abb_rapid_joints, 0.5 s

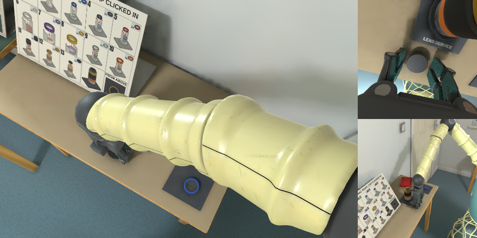R joints 133 3 46 110 -49 -47 85, 605 113 757, 0 -1 -100, -22 -98 1, 62. Torso joints 413. Camera 429 -64 1460, 41 4 -91, 26 -96 8
MoveAbsJ [133.2,3.4,46.0,110.2,-49.0,-47.2,84.7], vmax, fine, tool0;
g_MoveTo 61.9;
Set_torso [413.2];

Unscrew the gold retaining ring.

MoveAbsJ [135.8,4.1,46.6,109.7,-45.7,-49.3,88.1], vmax, fine, tool0;
